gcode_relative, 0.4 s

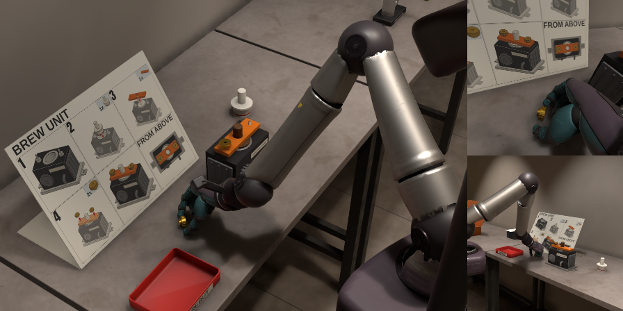R 553 220 16, 18 49 -85, 94 -34 0, 24, tips 15 19 125, 15 74 125, 7 43 74, -10 40 66, -22 39 59. Base. Camera -381 792 1167, 60 -45 -66, -61 -79 0

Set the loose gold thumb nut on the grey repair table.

G91 G1 X0.0 Y-1.3 Z0.9 A8.9 B-3.0 C-0.1 S24.3
